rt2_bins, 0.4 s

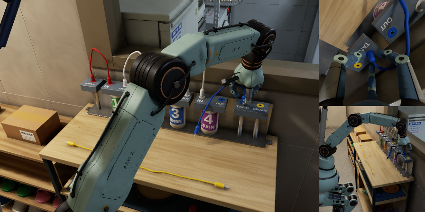R 580 -273 177, 26 5 -97, 94 23 26, 35, tips 0 -25 147, 22 12 147, -22 12 147. Base. Camera -277 -303 718, 76 31 -57, 34 -94 -5

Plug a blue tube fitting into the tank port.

0 86 129 144 128 124 122 190 128 129 128 127 128 127 128 128 128 128 128 128
